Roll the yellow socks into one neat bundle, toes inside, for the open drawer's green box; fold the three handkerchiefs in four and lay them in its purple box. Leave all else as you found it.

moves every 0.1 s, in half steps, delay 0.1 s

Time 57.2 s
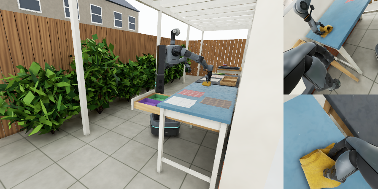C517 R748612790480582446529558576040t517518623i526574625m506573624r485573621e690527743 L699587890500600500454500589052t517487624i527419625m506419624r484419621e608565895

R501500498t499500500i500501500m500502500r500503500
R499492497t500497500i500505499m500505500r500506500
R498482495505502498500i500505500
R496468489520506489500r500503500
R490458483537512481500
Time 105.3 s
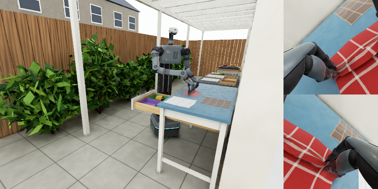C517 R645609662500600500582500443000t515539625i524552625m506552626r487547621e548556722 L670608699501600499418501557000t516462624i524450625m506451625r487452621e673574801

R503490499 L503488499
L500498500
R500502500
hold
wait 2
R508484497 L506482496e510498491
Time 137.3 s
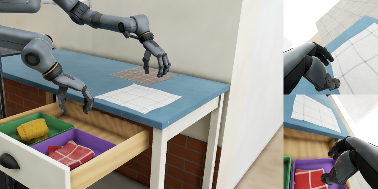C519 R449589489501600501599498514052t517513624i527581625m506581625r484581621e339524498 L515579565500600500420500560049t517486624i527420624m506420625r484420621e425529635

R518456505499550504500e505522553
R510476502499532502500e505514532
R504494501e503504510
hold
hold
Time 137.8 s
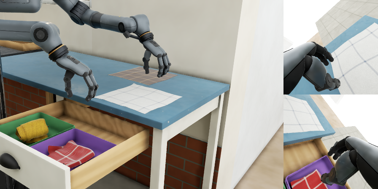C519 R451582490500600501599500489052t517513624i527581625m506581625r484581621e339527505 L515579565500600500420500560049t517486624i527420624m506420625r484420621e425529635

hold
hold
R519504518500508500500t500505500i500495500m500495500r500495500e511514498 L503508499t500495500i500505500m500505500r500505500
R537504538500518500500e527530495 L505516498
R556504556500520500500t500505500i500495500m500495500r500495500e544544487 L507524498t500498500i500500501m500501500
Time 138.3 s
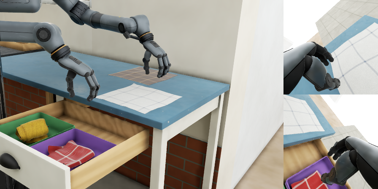C519 R456583495500600501598500481044t517516624i526577625m506577625r485577621e342530505 L516581564500600500420500560042t517482624i526424624m506424625r485424621e425529634

R567506566500520500500i500499500m500499500r500497500e561552476 L507528498t500493499i500502500m500501500r500502500
R570506570500520500500t500508499i500496499m500498499e574552468 L505530498t500499500m500501500
R570506570500520500500t500501500i500498500m500499500e586550466 L503530499t500496500i500504500
R570506570500520500500t500505499i500495499m500497499e596548466 L501530498500502500500t500502500i500501500
R568506569500522500500t500497500i500501500m500500501e608544469 L500532500
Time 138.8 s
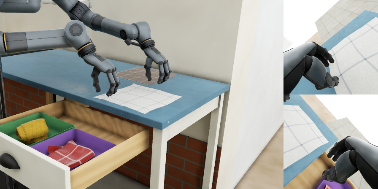C519 R473584512500600500593500464037t517521623i526574625m506575624r485575621e364544498 L517588564500600500421500561037t517479623i526426625m506425624r485425621e425529631

R569510567500522500500e608540492 L500532500t500502500
R567518564500520500500e602534513 L499530502
R553534552500520500500e580524515 L499526502
R534550534500520500500e553514518 L499524502
R515554516500520500500e531506510 L498520499
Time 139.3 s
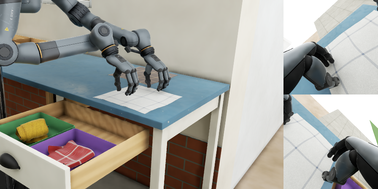C519 R489592528500600500583500444040t517519623i526575624m506575625r485575621e388552500 L517596564500600500421500561039t517481623i526425625m506425624r485425621e425530628

R502546505500518500500e520502497 L499516497
R498536499500512500500e509500493 L500512500
R498528499 L500510500
R500518500
hold
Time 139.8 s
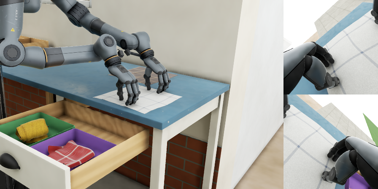C519 R489598528501600499578499438039t517519623i526575624m506575624r485575621e391552499 L517597564501600500421501561039t517481623i526426624m506426624r485425621e425530627

Li500498500
Lm500499500
R500508500 Li500498501m500498501
R499500502
R497494503i500500501
R497496503
R496502505 Li500497500m500498501
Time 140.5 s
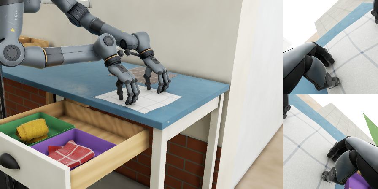C519 R488597529500600500578500438040t517519623i526575625m506575625r485575621e390552500 L517597564501600499421501561039t517481623i526427625m506426624r485425621e424530627

R497508503 L499510502
R500512500i500500499 Li500496500
hold
R500508500t500502501i500495500m500497500r500497500 Lt500497500i500502500m500502500r500503500
R500510500t500505500i500496500m500495500r501494500 Lt500495500i500504500m500505500r500505500
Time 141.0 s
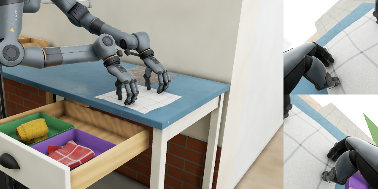C519 R488598529500600500579499438039t517519623i526574625m506574625r485575621e390552500 L517597564501600499421501561039t517481623i526425625m506426624r485425621e424530627

Ri500496500m500495500 Li500505500
Rt500506500i500497500m500496500 Lt500496500i500505500m500505500r500504500
Rt500508498i500495499m500499499r500495500 Lt500501500i500501500m500499500r500504500
Rt501515497i499491498m500497499r500495500 Lt501493499i500504500m500502500r500505500
Rt502519495i499488497m500495498r500495500 Lt501485496i499508498m500504499
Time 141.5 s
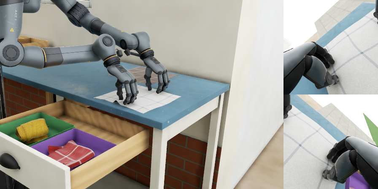C519 R488598529500600500579500438027t517526623i525569624m506569624r486568621e390552500 L517597563501600499421501561031t517477623i526429625m506430624r486432621e425530627

R500502500t501512497i499492498m500496499 L499504502t502481495i499511497m500506498
R500496500t500505499i500496500r500498500 L499498504t501486496i499508498m500505499r500501500
R503492499t499495501i500504501m500502501r500502500 L502492501t500499500i500501500m500499500r500498500
R503494497t499484503i501512502m500508501r499509500 L503492499t499515503i501490502m500492501r499492500
Rt499479504i501516502m500511502r499513500 L501498496t499523504i501485502m500488501r499489500
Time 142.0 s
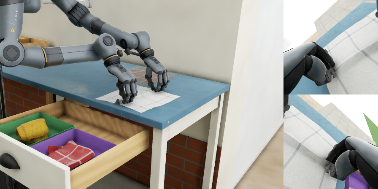C519 R488597529500600500579500438014t517535621i525564623m506567623r486566621e390553500 L517596564500600500421500561012t518463620i525436623m506433623r486432621e425530628

Rt499482503i501513502m500510501r499510500 Lt499520503m500490501r499491500
R500504500i501507501r499506500 L500504500
R500506500m500502500 L500506500r500498500
R500510500 L500510500
R500512500 L500512500
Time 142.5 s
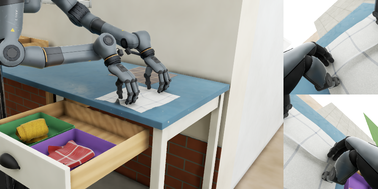C519 R488598529500600500579500438043t516517624i526576625m506577625r485577621e390552500 L517596563500600500421500561043t517483623i526424624m506423624r485423621e425530627

hold
R497508501i500501500
Rt501505500i500497500m500497500r500497500 Lt500497500i500502500m500502500r500503500
Rt501506500i499495500m500495500r500494500 Lt500495500i500504500m500504500r500505500
Lt500495500
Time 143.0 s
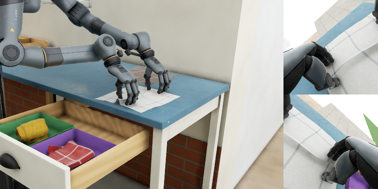C519 R488598529501600500579499438041t516519624i526576625m506576625r485576621e390552500 L517597563500600500421501561041t517482623i526424624m506424624r485424621e425530627

Rt500505500i499494500m500495500r501494500 Lt500496500i500504500m500504500r500505500
R500508500t500505500i499494500m500495500r501494500 Lt500497500i500504500m500504500r500505500
Rt500505500i499494500m500495500r501494500 Lt500497500r500505500
Rt500505500i499494500m500495500r501494500 Lt500497500i500504500m500504500r500505500
Rt500505500i499494500m500495500r501494500 Lt500497500i500504500m500504500r500505500
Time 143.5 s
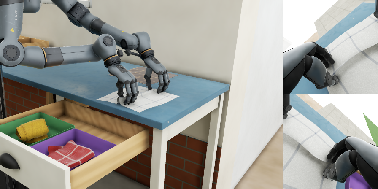C519 R488598529501600500579499438026t517525624i525568625m506568625r486566621e390552500 L517597563500600500421501561030t517476623i526429624m506430624r486432621e425530627

Rt500505500i499494500m500495500r501494500 Lt500497500r500505500
Rt500506500i499493500m500495500r501494499 Lt500496500i500504500m500504500r500505500
Rt500506500i499493500m500495500r501494499 Lt500496500i500504500m500504500r500505500
Rt500506499i499493499m500495500r501494500 Lt500496500r500505500
Rt500506499i499493499m500495500 Lt500496500i500504500m500504500r500505500
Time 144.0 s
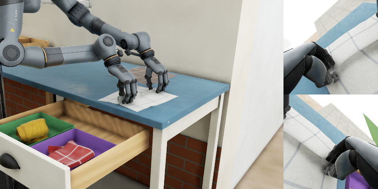C519 R488598529501600500579499438011t517533624i525559625m506560625r487557621e390552500 L517597563500600500421500561021t517472623i525434624m506435624r486440621e425530627

Rt500506500i499493500m500495500r500495500 Lt500496500i500504500m500504500r500505500
Rm500495500r501494500 Lt500495500i500504500r500505500
Rt500504500i499494499m500495500r501494500 Lt500495500i500505500m500504500r500505500
Rt500506500i499494499m500495500 Lt500495500i500505500m500504501r500505500
Rt500507499m500494499 Lt500495500i499506500m500504501r500505500
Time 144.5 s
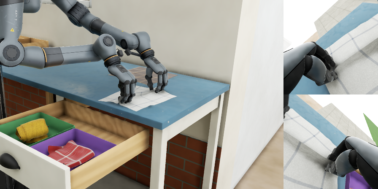C519 R488598529500600500579500438000t517538624i524553626m506554625r487549621e390552500 L517597563500600500421500561011t517467624i525438625m506441624r487447621e425530627

Rt500502499i500497499m500494499 Lt499495500i499506500m500505500r500505500
Rt501512496i499491497m500495498 Lt500495500i499506500m500505500
Rt502521492i499487495m500494496 Lt500495500i499507500m500505500
Rt503528490i499485494m500493496 Lt500494500i499507499m500505500
Lt500493499i499508498m500506499
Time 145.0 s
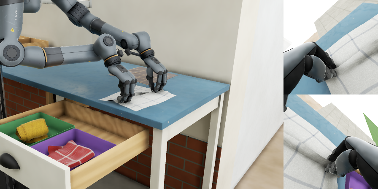C519 R488598529500600500579500438000t516537625i524551625m506552625r487548621e390552500 L517597563500600500421501561000t517462625i524445626m506448625r487453621e425530627

Lm500502499
Lt502485495i499512496m500505498
Lt503477491i499516494m500507496
Lt503474489i499517493m500508496
hold
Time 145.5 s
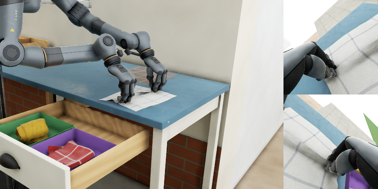C519 R488598529500600500579500438000t517538625i524552625m506553626r487548621e390552500 L517596563500600500421500561000t516461624i524449625m506449625r487453621e425530627

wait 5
R501508498
L501508503
hold
hold
R501506498
hold
hold
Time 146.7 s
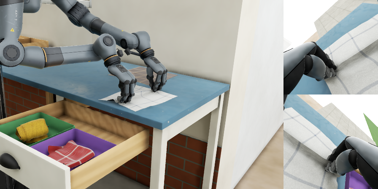C519 R488598529500600500579500438000t517538625i524552625m506553626r487548621e390553500 L517596563500600500421500561000t516460624i524448625m506449625r487453621e425530627

hold
R500504500 L501506503
L501504503
R501502498
R501498498 L502500501
R500490500 L502492501
R500484500 L501486503
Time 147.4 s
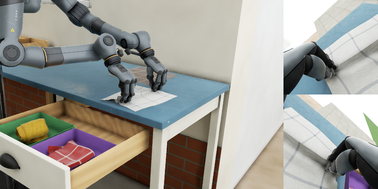C519 R488597529500600500579500438000t517538625i524552625m506553626r487548621e390553500 L517596563500600500421500561000t516460624i524448625m506449625r487453621e425530627

L499490502t504476490
R498498499
L500502500
hold
hold
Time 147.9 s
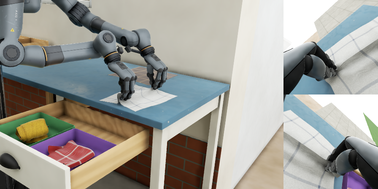C519 R488595529500600500579500438000t517538625i524552625m506553626r487548621e390553500 L517594564500600500421500561000t516460624i524448625m506449625r487453621e425530628

R500492500 L500490500
R502480501 L503478499
R503468499 L503470499
R503466499 L501466498
R500478500 L501478498
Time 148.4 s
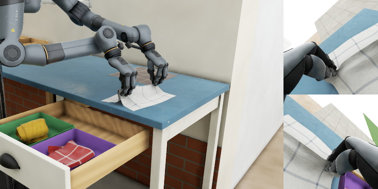C519 R489589529500600500579500438000t517538625i524552625m506553626r487548621e390553501 L517587563500600500421500561000t516460624i524448625m506449625r487453621e425529630

R500494500
L502502501
hold
hold
R503488499e505500491 L503488499
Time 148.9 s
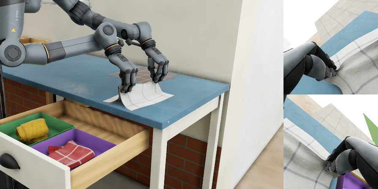C519 R489588529500600500578500438000t517539625i524552625m506552625r487548621e391553501 L517586563500600500421500561000t516460624i524448625m506449625r487453621e426529630

R506470496501500498500 L503472497
R512450490 L509450493
R518434486498500499500 L518434487499502497500
R524430481m500492496 L524430483
R529438479 L526438482
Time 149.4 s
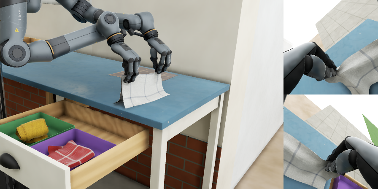C519 R494571525501600499579499438000t517539625i524552625m506552625r487548621e397553501 L522570560501600499422501562000t516460624i524448625m506449625r487453621e429524631

R532460478498500499500 L529458479
R529480479 L527480480498498499500
R518494486 L516494487
hold
hold
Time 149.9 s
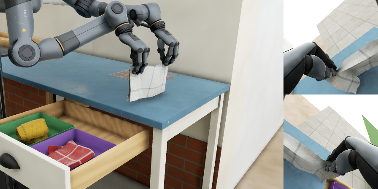C519 R499567522501600499579499438000t517539625i524552625m506552625r487548621e403553501 L526566557501600499421502561000t516460624i524448625m506449625r487453621e433519625

hold
hold
hold
hold
hold
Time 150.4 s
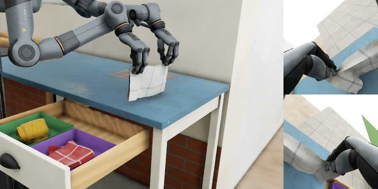C519 R499567522501600499579498438000t517539625i524552625m506552625r487548621e403553501 L526566557501600499421502561000t516460624i524448625m506449625r487453621e433519626

hold
hold
hold
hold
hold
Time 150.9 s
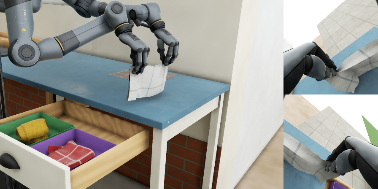C519 R499567522501600499578498438000t517539625i524552625m506552625r487548621e403553501 L526566557502600499421502561000t516460624i524448625m506449625r487453621e433519626

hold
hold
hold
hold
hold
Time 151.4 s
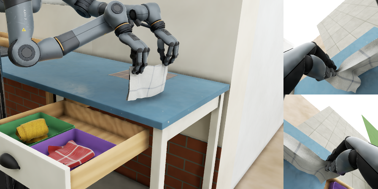C519 R499567522501600499578498438000t517539625i524552625m506552625r487548621e403553501 L526566557502600499421502561000t516460624i524448625m506449625r487453621e433519626

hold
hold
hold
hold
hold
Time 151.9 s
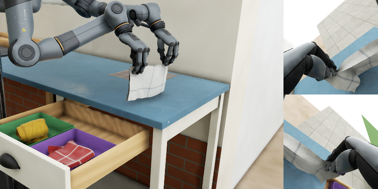C519 R499567522501600499578498438000t517539625i524552625m506552625r487548621e403553501 L526566557502600499421502561000t516460624i524448625m506449625r487453621e433519626

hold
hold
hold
R488510510 L489510511
R473518520 L475518520
R461524530e467500496 L461526530
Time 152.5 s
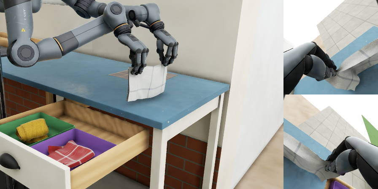C519 R495570524501600499578498438000t517539625i524552625m506552625r487548621e400553501 L523568560502600499421502561000t516460624i524448625m506449625r487453621e431522629

R454528536 L454530536
R453532538 L453534538
R453534538500500500500 L453536538500502500500
R454538536496500494500 L453538538495502496500e454532553
R454542536492500488500 L454542536491500490500
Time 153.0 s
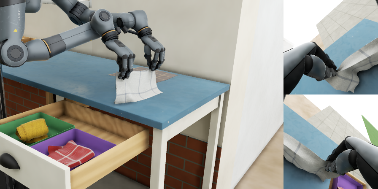C519 R482579534505600496578494438000t517539625i524552625m506552625r487548621e389553501 L510577570505600496421506561000t516460624i524448625m506449625r487453621e420532642

R454544536489500485500 L455546534489500485500
R457546535487500482500 L456548532487500482500
R459548534486500482500 L456548532487500484500
R460548532485500484500 L457548533485500484500
R457546533485500484500e490498498 L459546536486500482500
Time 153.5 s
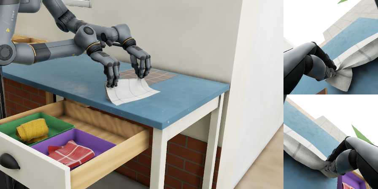C519 R472589542520597485576475440000t516539625i524551625m506552625r487548621e381551500 L500588578519597485423524559000t516460624i524448625m506449625r487453621e399542652

R457542533487500482500 L457542535486500482500
R463528529487500482500 L461530528486502482500
R469516525487500484500t503525490 L470518523487500484500
R481508516t502516493i499494497m500499497r500505500 L481508516493500491500t503485494i499507497m500500498r499494501
R491504507t501498498i501508500m500511500r499513501 L491504507497500497500t502503498i501490501m500489500r499488501
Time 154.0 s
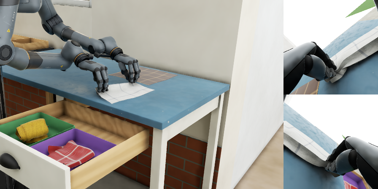C519 R463595549534591474571458444000t516538625i524551625m506552625r487548621e380551502 L491594585533591474429542556000t516460624i524449625m506449625r487452621e383545657

R497502503500500500500t501486499i502518500m500518500r498524502 L497504503t501516500i502483500m500485500r498479500
R497502503t501483499i502519499m500517500r498518501 L497502503t501518500i502483500m500482500
R495502502i501515499m500511500r499509499 L494502504i501486499
R494502504t500493500r500503498 L494502504t500507500i501494499r499495500
R494502504t500499500i500502500 L494502504t500502500
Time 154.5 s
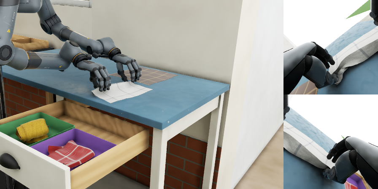C519 R462595550534591474571458444032t517522623i526571624m506571624r485570621e379551502 L490594586534590474429543556031t517477624i526429624m506429624r485430621e382545658

R494500504t500499500i500501500m500501500r500503500 L494500504r500498500
R491490507t500494500i501506500m500507500r499508500 L491490507t500506500i501495500m500494500r499493500
R490474509501500503500t500491500i501509500m500509500r499510500 L490476509501500503500t500509500i501491500m500491500r499490500
R494450504508500512500r499508500 L496450505508500512500
R503432499517500522500 L505430498517500522500
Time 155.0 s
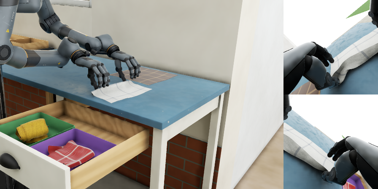C519 R460587552528594478574465442048t517515623i527579624m506579625r484580621e377551503 L488585587528593478426536557048t517485624i526421624m506421624r485421621e381543661

R512434492520500525500r500501500e492500510 L512432490522500528500
R515450489520500525500e501502513 L515450489520500525500
R511474494513500516500 L510472491513500516500
R503492499
hold
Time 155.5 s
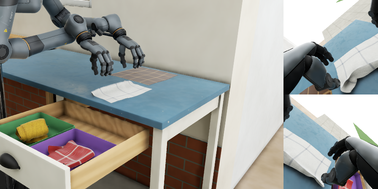C519 R462578550513599490577483439050t517514623i527580624m506580625r484580621e376551505 L489576586514599490422517560049t517486624i527420624m506420624r484420621e394537663

hold
hold
hold
R503504499
L502502501
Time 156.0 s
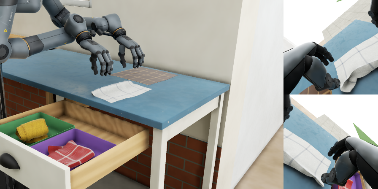C519 R462578551514598490577483439050t517514623i527580624m506580625r484580621e376551505 L489576586514598490422517560050t517486624i527420624m506420624r484420621e394537663

hold
hold
hold
R512506502499476504500 L487500523501480503500
R527510508500450506500 L474498550500460506500
R536512512500442506500 L463496574500454506500
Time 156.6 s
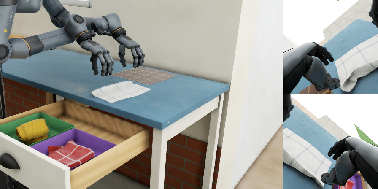C519 R464579551513599490585484449050t517514623i527580624m506580625r484580621e378550500 L488576590513599491416516552050t517486624i527420624m506420624r484420621e388540663

R544514515500442506500 L457494591502454507500
R549516517500442506500e550494448 L455496601503452508500
R551518517502444507500e556492449 L455496601503452508500
R547522516502444507500 L456494599502452507500
R544528513500442506500 L456494599502452507500
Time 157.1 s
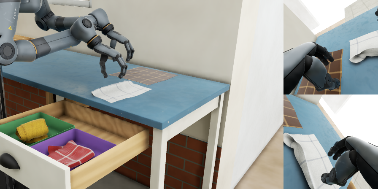C519 R477583557509600497599491506050t517514623i527580624m506580625r484580621e391548487 L474574618509599496401510505050t517486624i527420624m506420624r484420621e367541666

R537536510500442506500 L453494600502452507500
R527544508502442507500 L456494599503452508500
R516546504502442507500 L461494592503452508500
R507546498502444507500 L464496583502452507500e472496496
R503538499501444509500 L471498564501452509500
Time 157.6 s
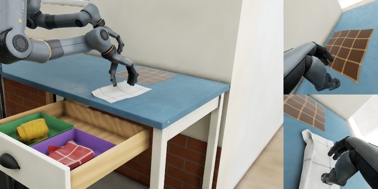C519 R483593559504600499585497553050t517514623i527580624m506580625r484580621e407541474 L463572642504600499407504465050t517486624i527420624m506420624r484420621e353540665

R501530498501446509500 L479498550503456508500
R501522496500466504500 L486498537502472505500
R501516498 L490500526
R497510501 L492500514
hold
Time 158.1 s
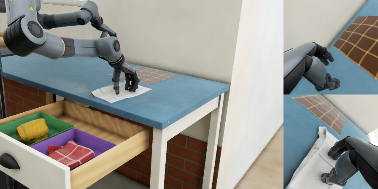C519 R484598559500600500564500577049t517514623i527580624m506579624r484580621e416534469 L458571653500600500419500442050t517486624i527420624m506420624r484420621e351540663

hold
Rm500501501
hold
R500500500m500502501
R501494503t500500501i500500501
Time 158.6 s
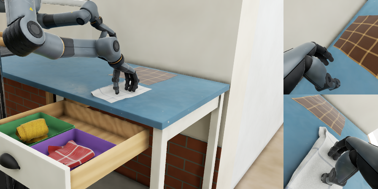C519 R483598559500600500564500577050t517513623i527580624m506580625r484580621e416534469 L458571653500600500419500442050t517486624i527420624m506420624r484420621e351540664

R508498507
R511504511
R506510507m500499500
R501510503t500500499i500500499
R498510499
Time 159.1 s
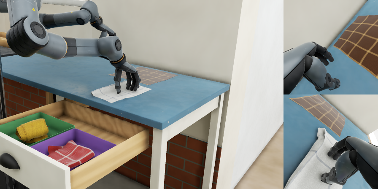C519 R485598561500600500564500576050t517513624i526579625m506580625r484580621e418535471 L458571653500600500419500442050t517486624i527420624m506420624r484420621e352540664

hold
hold
Rt500503500i500497500m500497500r500497500
R498510499t500505500i500495500m500495500r500495500
hold
R499510497t500505500i500496500m500496500r500495500
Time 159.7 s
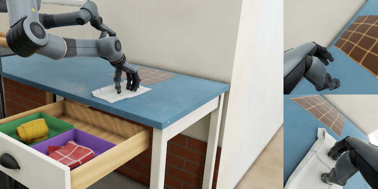C519 R485598561501600500564499577044t517516623i526576624m506576624r485576621e418535471 L458571653500600500419500442050t517486624i527420624m506420624r484420621e351540664

Ri500496500m500496500r500495500
Rt500504500i500496500m500496500r500495500
Rt500504500i500496500m500496500r500495500
Rt500504500i500496500m500496500r500495500
Rt500504500i500496500m500496500r500495500
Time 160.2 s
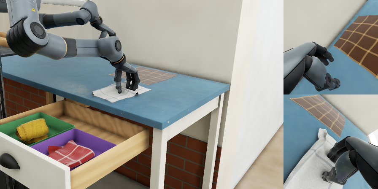C519 R485598561500600500564500577037t517519623i526573624m506571624r485570621e418535471 L458571653500600500419500442050t517486624i527420624m506420624r484420621e351540664

Rt500504500i500496500m500496500r500495500
Rt500505500i500496500m500496500r500494500
Rt500505500i500496500m500496500r500494500
Rt500505500i500496500m500496500r500494500
Rt500505500i500496500m500496500r501494500
